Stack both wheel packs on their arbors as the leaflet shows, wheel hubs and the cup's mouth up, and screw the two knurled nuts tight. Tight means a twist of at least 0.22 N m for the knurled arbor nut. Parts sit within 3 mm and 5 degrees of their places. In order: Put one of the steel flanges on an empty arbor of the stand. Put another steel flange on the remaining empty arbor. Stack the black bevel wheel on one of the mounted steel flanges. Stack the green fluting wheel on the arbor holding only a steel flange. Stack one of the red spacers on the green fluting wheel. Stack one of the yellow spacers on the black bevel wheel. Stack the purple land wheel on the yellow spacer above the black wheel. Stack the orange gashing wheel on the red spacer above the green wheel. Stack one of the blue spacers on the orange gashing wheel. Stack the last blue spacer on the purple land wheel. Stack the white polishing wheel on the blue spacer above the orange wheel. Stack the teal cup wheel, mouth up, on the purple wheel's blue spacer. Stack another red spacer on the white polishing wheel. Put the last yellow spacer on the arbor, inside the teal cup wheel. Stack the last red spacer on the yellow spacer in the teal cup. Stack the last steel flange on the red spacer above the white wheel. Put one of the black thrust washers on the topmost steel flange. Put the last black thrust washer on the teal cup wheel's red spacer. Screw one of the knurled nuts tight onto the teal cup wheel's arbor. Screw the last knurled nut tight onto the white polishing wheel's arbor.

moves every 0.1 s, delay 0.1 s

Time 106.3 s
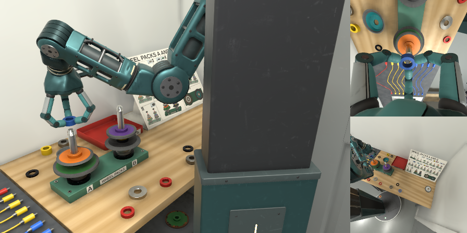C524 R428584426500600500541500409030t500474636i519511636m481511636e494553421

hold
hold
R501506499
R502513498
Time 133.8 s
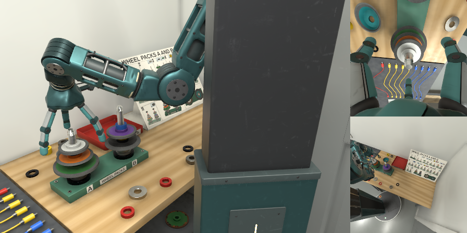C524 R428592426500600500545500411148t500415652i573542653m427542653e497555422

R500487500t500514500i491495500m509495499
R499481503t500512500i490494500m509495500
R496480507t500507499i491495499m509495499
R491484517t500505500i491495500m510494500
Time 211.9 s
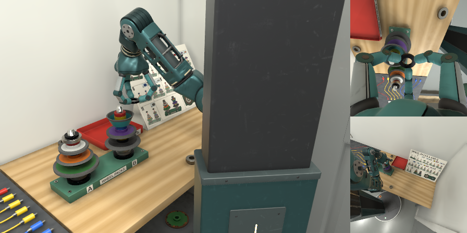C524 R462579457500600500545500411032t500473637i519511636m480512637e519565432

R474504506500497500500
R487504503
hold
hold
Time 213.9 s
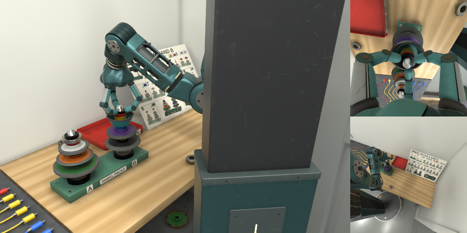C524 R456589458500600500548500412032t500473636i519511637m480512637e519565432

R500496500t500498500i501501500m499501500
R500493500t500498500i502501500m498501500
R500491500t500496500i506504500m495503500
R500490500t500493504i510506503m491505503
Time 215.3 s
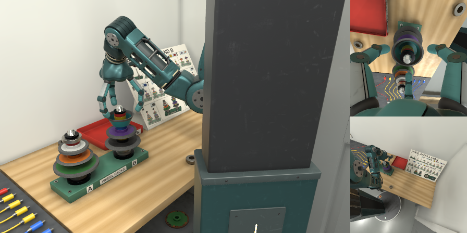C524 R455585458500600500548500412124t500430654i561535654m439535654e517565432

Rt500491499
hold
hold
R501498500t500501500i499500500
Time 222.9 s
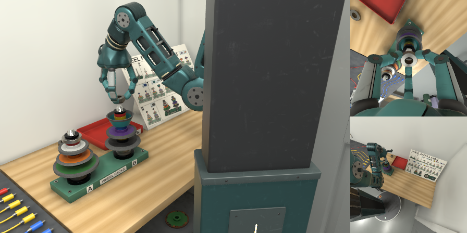C524 R455576458500600500584500445034t500476652i522513652m477513652e516564435

R501510501i480491491m520490491
R501508500i480491491m520490491
R500507500i480491490m520490490
R500506500500502500500i480491490m520490490
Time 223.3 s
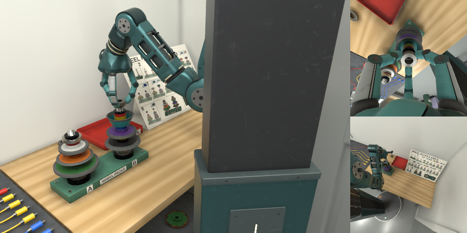C524 R455580459500600500584500445034t500476652i522513652m477513652e518565434

R500504500500512500500i480492490m520490490
R500501500500522500500i480492491m520490491
R500500500500528500500i480492491m520490491
R500500500500529500500i480492491m520490490
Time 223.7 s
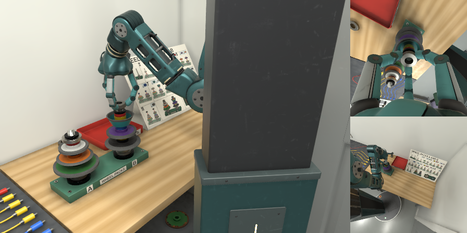C524 R455581459499600500567500426034t500476652i522513652m477513652e517564433

R500500500500530500500i480492491m520490490
R500500500500528499500i480492491m520490490
R499500500500518499500i480492491m520490490
Ri480492491m520490490
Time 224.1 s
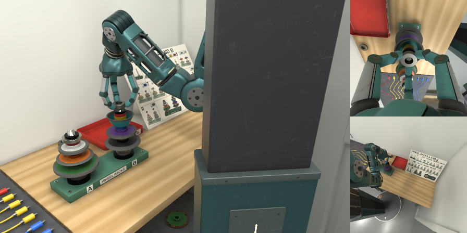C524 R455581459500600500536500407034t500476652i522513652m477513652e513564433

Ri479492491m520491491
Ri479492491m520491491
Rt500512495i484494494m516493494
R499501500t500504498i494498498m505497498
R499501500500499500500t500499500i501500500m499500500
R500501500500491500500t500499500
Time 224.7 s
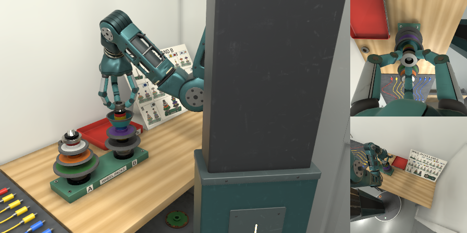C524 R455581459500600500536500407036t500475652i523513653m476514652e513563433

R500501500500481500500t500498500i501501500m498501500
R500501500500476500500t500498500i501501500m498501500
R500501501500475500500t500493500i504502500m495503500
R500500500500476500500t500488500i509505499m490506500
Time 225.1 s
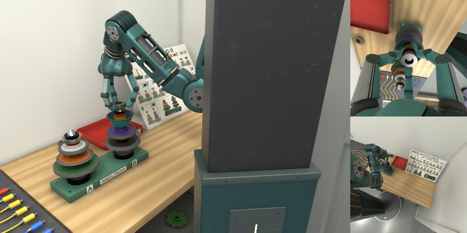C524 R455581459500600500562500422042t500471652i525515653m474515652e516564433

R499500498500477500500t500488500i510506500m490506500
R489500489500485501500t500492500m493504500
R479500481t500496500
R480500479
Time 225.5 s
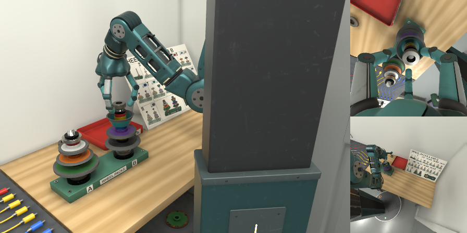C524 R451581455500600500578500437067t500459652i538522653m465520652e516564433

R486500484
R488500489i491495499
R486500492i488493498
R484500497i486492498
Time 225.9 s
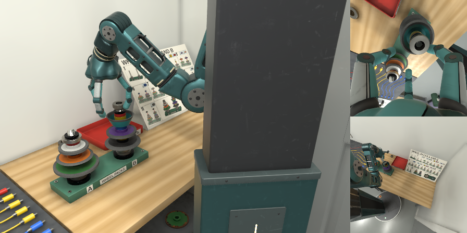C524 R447581449500600500577500436073t500459652i545526653m464521652e513563432

R483500502i484491497
R483500508i484491497
R485500514i489494498
R490501516
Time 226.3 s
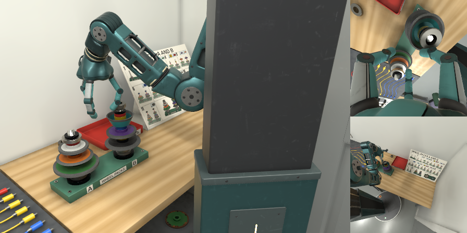C524 R441581450500600500577500436060t500459652i528516650m464521652e508562432

R495501516i501500501
R500500514i504502502
R503500513i507504502
R506501512500500500500i509505503
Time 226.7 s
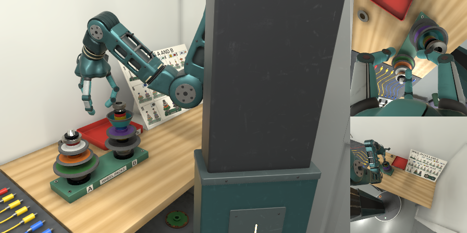C524 R440581456500600500577500437058t500459652i526515650m464521652e507561434

R509501511i511506503
R513501508i513507503
R516502504i514508503
R518502498i516509503
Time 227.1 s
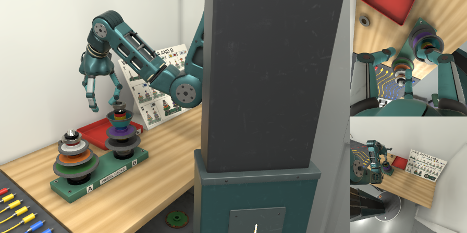C524 R442581460499600500578501437059t500459652i526515651m464521652e509562435

R519502492i518510503
R517502486i517510502
R515502481i514508501
R509501480
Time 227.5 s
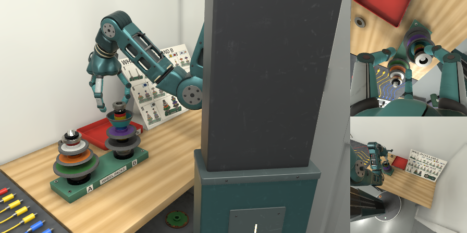C524 R448581458500600500578500437074t500459652i546526653m464521652e513564434

R503500483i499500500
R497501487i496498500
R494501490i494497500
R491500492i492495499
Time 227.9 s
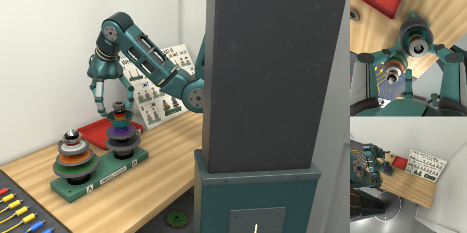C524 R448582452500600500577500437075t500459652i548528653m464521652e514564432

R488499492i489493499
R485500495i486492499
R483500500i483490498
R482499506i481489498
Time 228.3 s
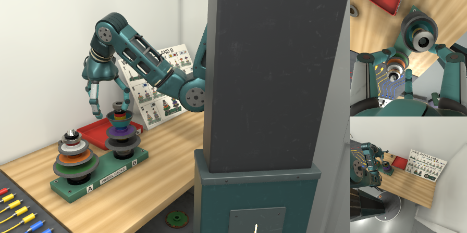C524 R445582448501600500577499436075t500459652i547527653m464521652e511563432

R483499513i479488497
R486500519i484491497
R493502519
R499501516i499500500
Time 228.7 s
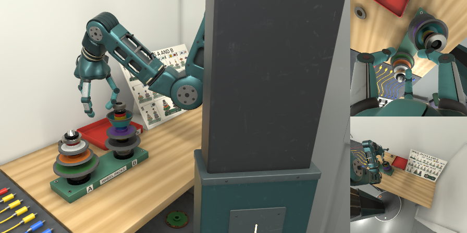C524 R439582454500600500577500436058t500459652i525514650m464521652e507562433

R504499512i504502501
R507499510i507504502
R508500509i509505503
R511502508i511507503
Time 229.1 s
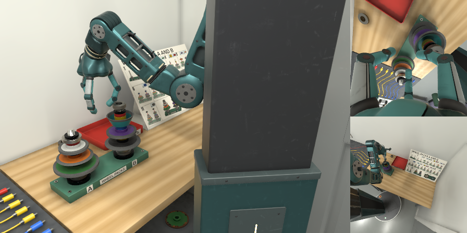C524 R441581458500600500577500437057t500459652i524514649m464521652e507562435

R513502506i514508504
R512502502i516509504
Ri518510504
Ri518511503
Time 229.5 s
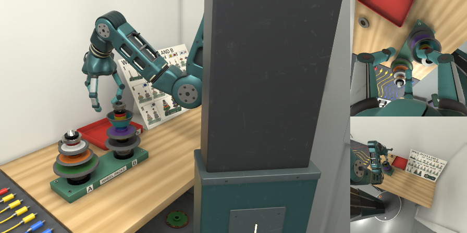C524 R443581461500600500578501437061t500459652i530517652m464521652e509562435

Ri517510502
hold
hold
R506501495i501501499
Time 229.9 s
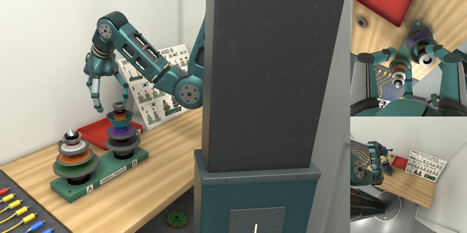C524 R444582460500600500578500437074t500459652i546526654m464521652e510563435

R510500493i498499499
R512500490i495497499
R509500488i493496499
R505500486i491495499
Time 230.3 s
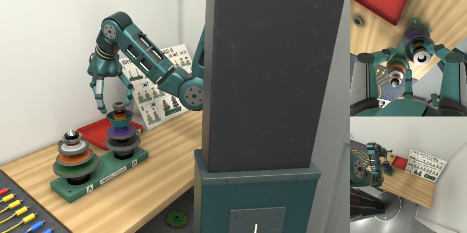C524 R449582457500600500578500437073t500459652i545526653m464521652e514564434

R501500485i490494499
R497500485i488493499
R493500486i487492499
R489500489i485491499
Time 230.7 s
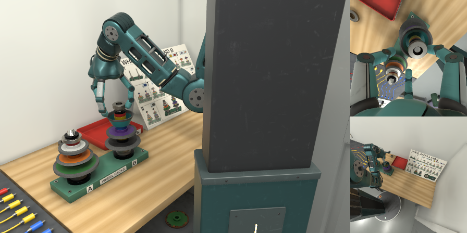C524 R449582452500600500577500437073t500459652i544526653m464521652e514564432

R486500492i484491499
R483500497i483490498
R481500502i482490497
R482500508i485491497
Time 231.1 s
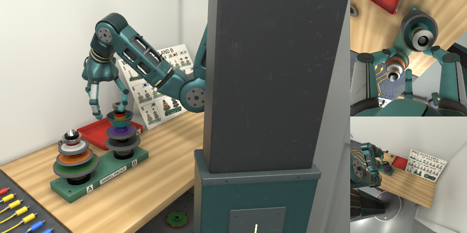C524 R445582448500600500577500436063t500459652i532518652m464521652e511563432

R486500513
R491500514i499499500
R495500513i503502501
R500500512i506503502
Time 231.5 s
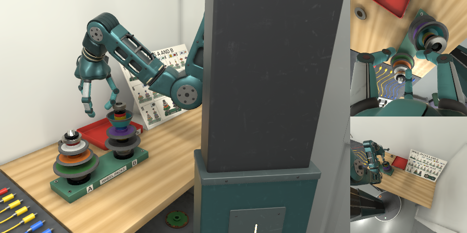C524 R440582454500600500577500436057t500459652i524514650m464521652e507562434

R502500512i508505502
R505501512i511506502
R508501511i512507502
R513501508i514508502
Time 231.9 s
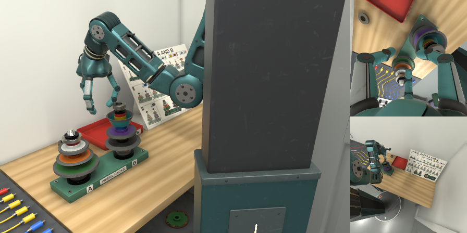C524 R440582458500600500577500437059t500459652i526515650m464521652e507562435

R516501504i515509503
R518502498i517510503
R518502492i518510503
R517502486i517510502
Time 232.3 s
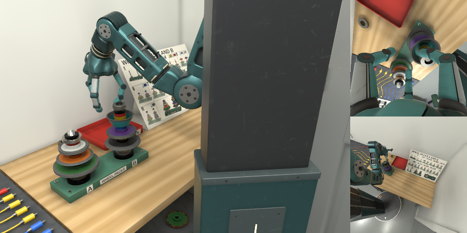C524 R445582461499600501578501437067t500459652i536521652m464521652e511563435

R514502481
R507500482i502501500
R502500485i498499500
R497501488i493496499
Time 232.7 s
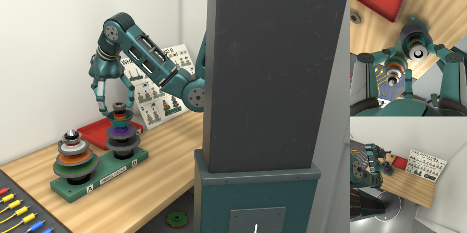C524 R449582453500600500577500437075t500459652i547527653m464521652e515564433

R494501490i491495499
R491500491i488493499
R488499492i486492499
R485499495i484491498
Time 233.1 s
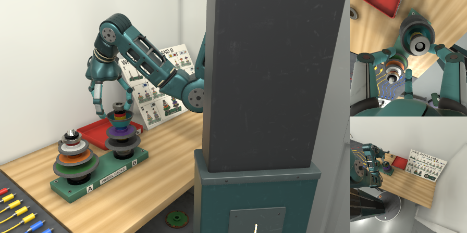C524 R448582450500600500577500436075t500459652i547527653m464521652e513564432

R482499500i482489498
R481499507i480489497
R483499513i483490497
R489501517
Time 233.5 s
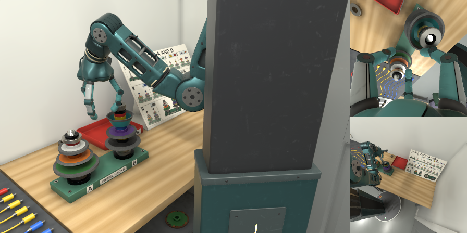C524 R441582450500600500577500436060t500459652i528516650m464521652e508562432

R495501516i498499500
R500500514i505503501
R503499512i509505502
R506500511i511507502
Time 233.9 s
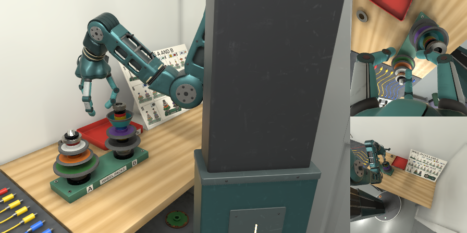C524 R440582456500600500577500436058t500459652i525515650m464521652e507562434

R508501510i513507502
R512502508i514508503
R516502505i516509503
R518502499i517510503
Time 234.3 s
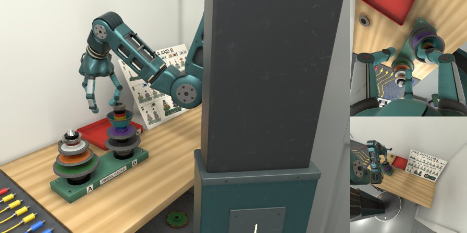C524 R442582460499600500578501437060t500459652i527516650m464521652e509562435

R521502493i518510503
R529502490i516509502
R534502490
R524500496i498499500
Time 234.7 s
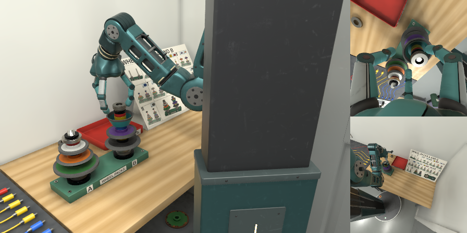C524 R453582458500600500578500437073t500459652i545526653m464521652e517565434

Ri492495499
Ri491495499
Ri493496499
hold
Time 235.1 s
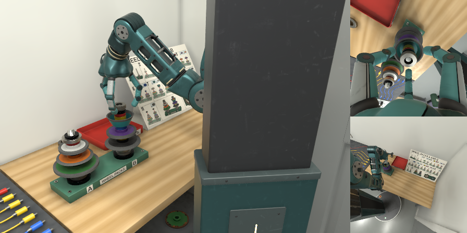C524 R455582459500600500577500437067t500459652i537522652m464521652e519565433

hold
R502499498
hold
hold
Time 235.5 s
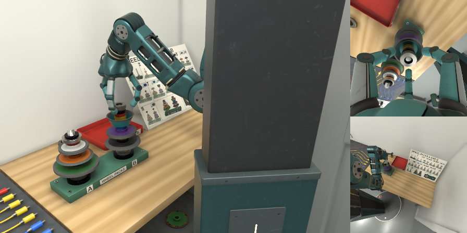C524 R455582458500600500577500437066t500459652i536521652m464521652e519565433

hold
R488500490
R478500480
R479500478
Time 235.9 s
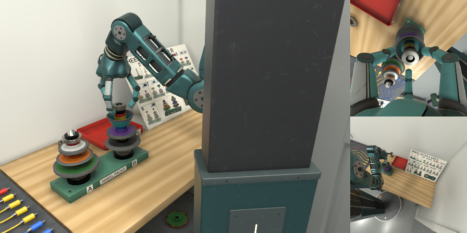C524 R451582455500600500577500437068t500459652i538522653m464521652e516564433

R486500484
R488500489i492495499
R487500493i490494499
R485500498i489493499
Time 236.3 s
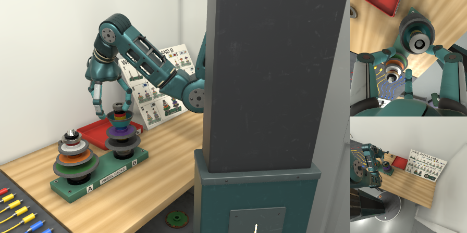C524 R447582449500600500577500436072t500459652i543525653m464521652e513564432

R484500502i487493499
R485500507i489494499
R486500512
R491501515
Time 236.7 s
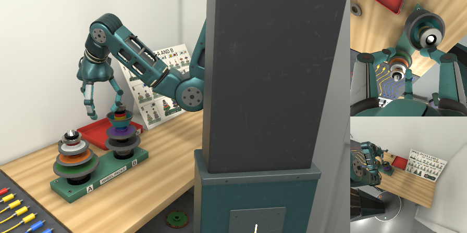C524 R441582450500600500577500436061t500459652i530517652m464521652e509562432

R495501516
R500501515i503502500
R503501514i506504501
R507501514i509505502
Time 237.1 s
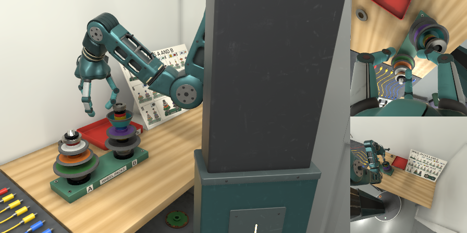C524 R440582455500600500577500436058t500459652i525515650m464521652e507562434

R510501512i511507502
R513502509i514508503
R516502505i516509503
R519502499i518510503
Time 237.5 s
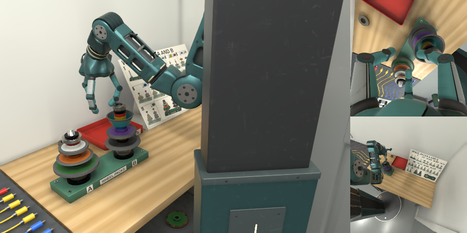C524 R442582459499600501578501437058t500459652i525514650m464521652e509562435

R521503493i520512503
R521503487i523513503
R521504480i525514503
R516504476i520512502
